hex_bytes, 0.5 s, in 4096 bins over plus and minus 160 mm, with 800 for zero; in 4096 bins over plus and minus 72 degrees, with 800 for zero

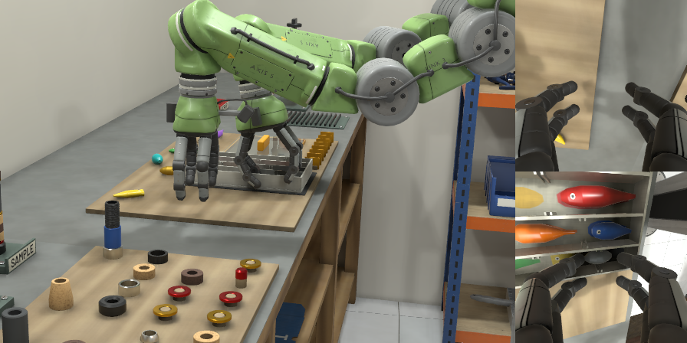R 41 424 1518, 23 97 -10, 95 -24 -19, 43, tips 18 -29 147, 18 29 147, -18 29 147, -18 -29 147. L -89 392 1341, 0 100 0, -10 0 -99, 63, tips 18 40 146, 18 -40 146, -18 -39 146, -18 39 146. Base. Camera 1262, 1 26 96, 100 -3 0

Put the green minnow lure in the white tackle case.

8048B07D36B880280AA828008008008008008008008008008008008007FC8018028008008007F9800800800800800800800800800800800800800800800
